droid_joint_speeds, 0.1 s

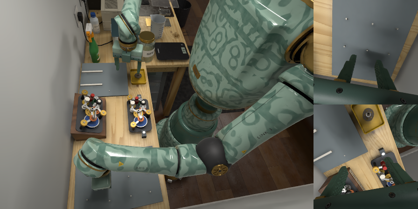R joints 64 38 -86 110 94 -101 32, 381 -142 170, 2 1 -100, -95 32 -1, 80. L joints 37 16 -23 66 64 -115 48, 516 259 98, 0 0 -100, 8 100 0, 40. Torso joints 464. Base. Camera 449 394 731, -22 -50 -84, -97 23 12

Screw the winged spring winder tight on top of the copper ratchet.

[0.00, 0.02, 0.00, 0.01, 0.00, 0.01, -0.01, 0.28, 0.00, 0.00, 0.00, 0.01, 0.00, -0.01, 0.01, 0.63, 0.000, 0.000, 0.000, 0.00]
